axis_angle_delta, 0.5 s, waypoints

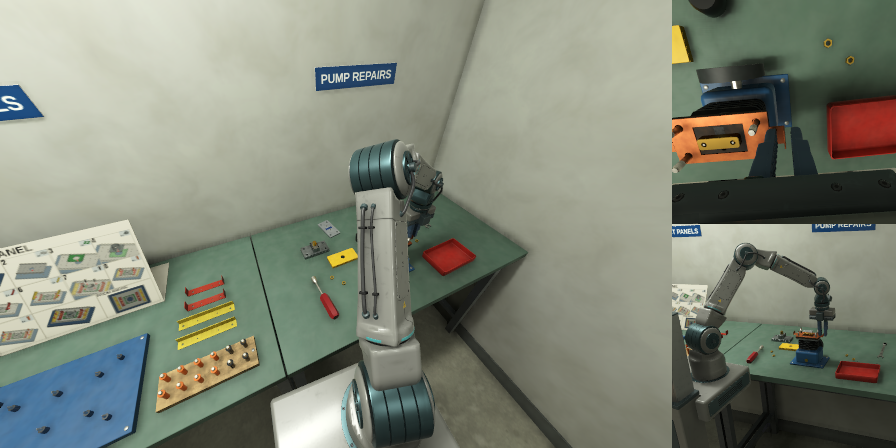R 470 -349 157, -1 0 -100, 9 -100 0, 15. Base. Head -20 41. Camera 3 121 727, 71 -26 -66, -35 -94 0

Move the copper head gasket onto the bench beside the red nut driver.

position: 0.0 0.0 0.6; gripper: 0.0
base: 0.0 0.0 0.0
